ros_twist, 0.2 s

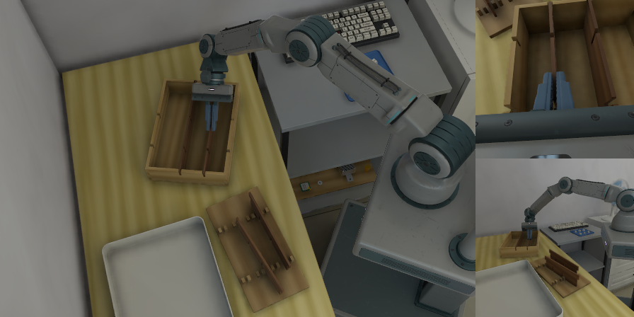R 651 -12 67, -22 76 -62, 96 27 -1, 5. Camera 190 741 1451, 22 -43 -87, -93 -38 -5

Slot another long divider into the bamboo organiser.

twist: {linear: {x: -0.001, y: 0.000, z: -0.019}, angular: {x: 0.00, y: 0.00, z: 0.00}}
gripper: {position: 0.000}
